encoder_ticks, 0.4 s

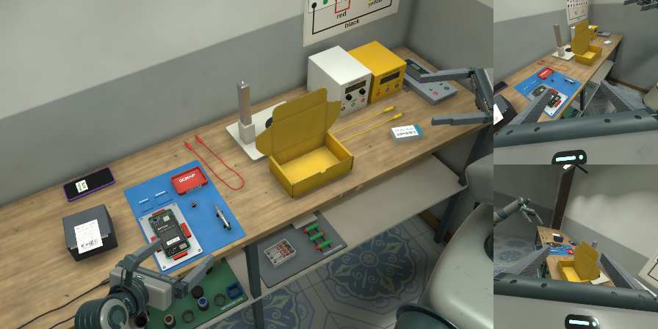R joints -46 50 76 137 -48 49 -47, 368 -403 315, 74 67 -7, 67 -72 17, 128. L joints 35 45 2 108 -76 91 -28, 573 283 216, 26 -84 -48, -94 -33 8, 125. Torso joints 614. Base. Camera 63 542 1081, 49 -46 -74, -73 -68 -6
1522,2614,2913,3606,1506,2608,1516,128,2449,2566,2067,3280,1180,3085,1726,125,614,0,0,2048

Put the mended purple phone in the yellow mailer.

1522,2613,2913,3606,1506,2609,1514,128,2500,2583,1995,3215,1076,3129,1660,125,614,0,0,2048
